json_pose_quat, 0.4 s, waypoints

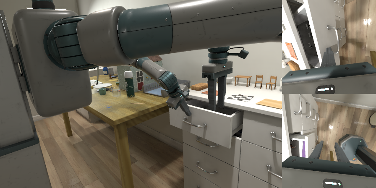R 537 -312 227, 0 0 -100, -100 0 0, 50. L 647 -84 95, 56 0 -83, -83 1 -56, 0. Base. Camera -74 -674 484, 55 79 -27, 80 -60 -9
{"right": {"position": [0.537, -0.312, 0.227], "rotation": [0.001, -0.706, 0.708, 0.001], "gripper": 0.050}, "left": {"position": [0.647, -0.084, 0.095], "rotation": [0.210, -0.674, 0.677, -0.207], "gripper": 0.000}, "base": [0.000, 0.000, 0.000]}

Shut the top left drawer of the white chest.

{"right": {"rotation": [0.001, -0.706, 0.708, 0.002]}, "left": {"position": [0.740, -0.084, 0.095], "rotation": [0.212, -0.673, 0.677, -0.211]}}
